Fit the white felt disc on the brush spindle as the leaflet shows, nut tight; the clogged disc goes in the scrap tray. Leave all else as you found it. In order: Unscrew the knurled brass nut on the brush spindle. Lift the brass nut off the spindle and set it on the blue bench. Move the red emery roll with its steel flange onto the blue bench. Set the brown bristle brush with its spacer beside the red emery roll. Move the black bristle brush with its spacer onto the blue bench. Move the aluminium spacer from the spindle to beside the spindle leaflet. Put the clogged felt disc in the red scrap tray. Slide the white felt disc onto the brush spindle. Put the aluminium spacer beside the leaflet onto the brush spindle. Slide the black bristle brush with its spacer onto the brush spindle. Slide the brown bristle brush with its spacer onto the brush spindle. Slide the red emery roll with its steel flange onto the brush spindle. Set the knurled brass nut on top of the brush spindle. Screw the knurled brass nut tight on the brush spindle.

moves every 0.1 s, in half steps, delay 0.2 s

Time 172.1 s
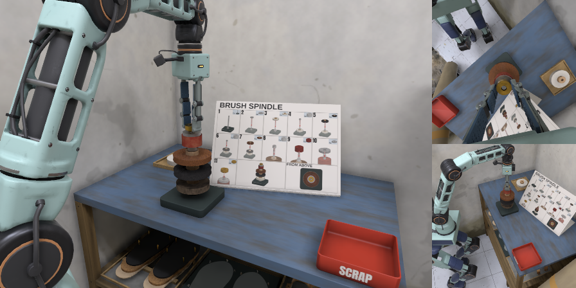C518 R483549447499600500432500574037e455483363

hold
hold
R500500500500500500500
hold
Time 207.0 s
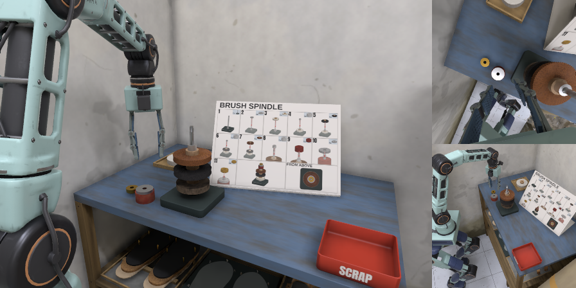C518 R452569446500600501598500518055e440479361

R550474482498536499500
R559486480498536499500
R566494478500536500500
R565498476500534500500
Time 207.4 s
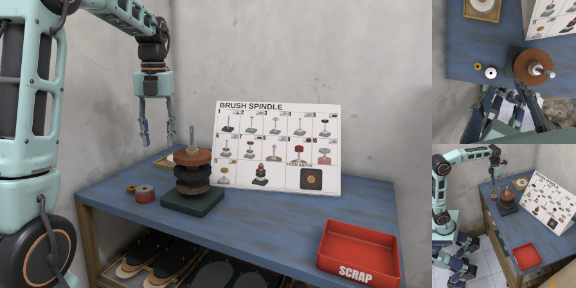C518 R461560443500600500600500491055e441478358

R558500478500532500500
R541500485500522500500
R526500491498514499500
R512500495
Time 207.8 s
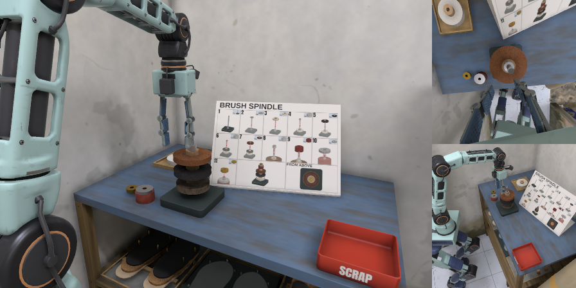C518 R474559438500600500594501465055e443478357

hold
hold
hold
hold
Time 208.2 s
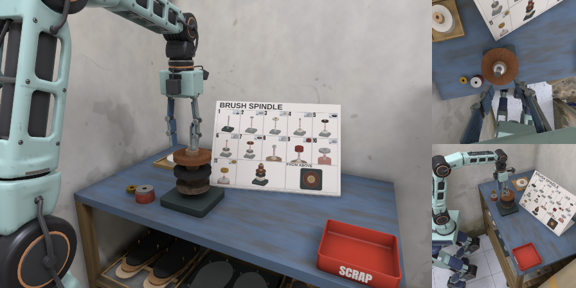C518 R478559437500600500591500459055e443478357

R504508511
R510516522
R516526534
R519530540
R516528537
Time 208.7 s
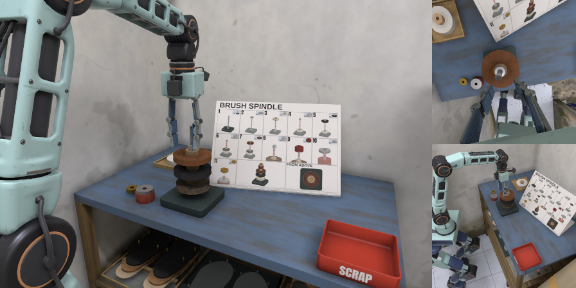C518 R479561439500600500591500460055e444479359

R512520526
R507510514503500500500
hold
hold
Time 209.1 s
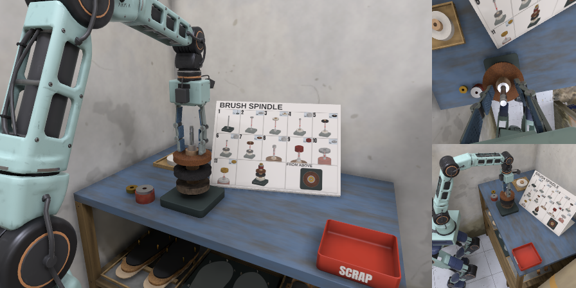C518 R482566446500600499591500460055e448483367

R498500499500500500478
hold
hold
hold
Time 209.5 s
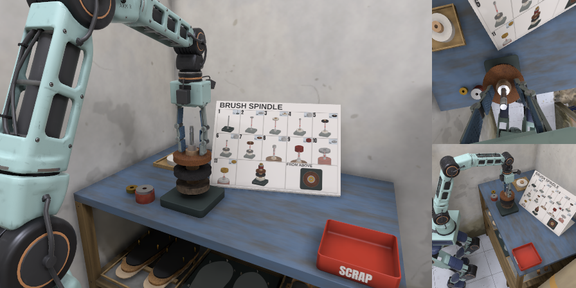C518 R483567447500600500591500460053e448483367

hold
hold
R500500500500500500495
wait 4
R500486500
R500470500
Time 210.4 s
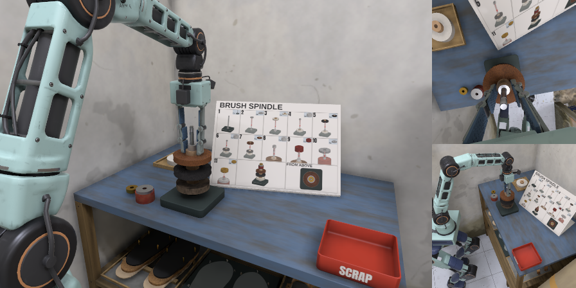C518 R483567447500600500591500460037e448483367

R500442500
R500418500
R500402500
R500396500
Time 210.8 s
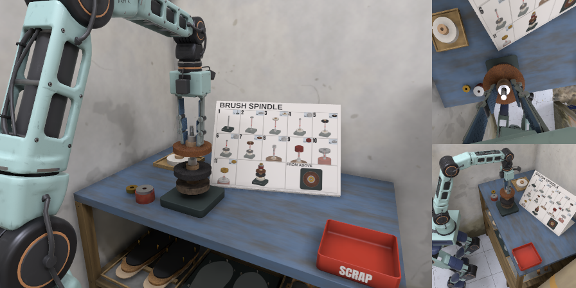C518 R483558447500600500591500460037e448482366

R500404500
R499416502
R489442509
R476468522
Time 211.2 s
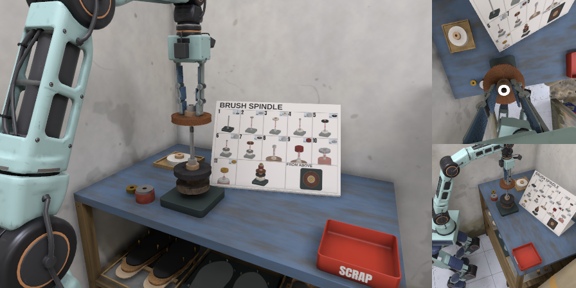C518 R483536447500600500592500460037e448482367

R458488540
R441498557
R427502567
R422506570
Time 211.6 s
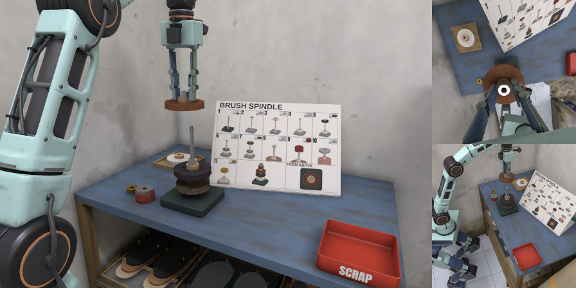C518 R476530453500600500592500460037e448485372

R429518565
R437532559
R453548546
R466560534
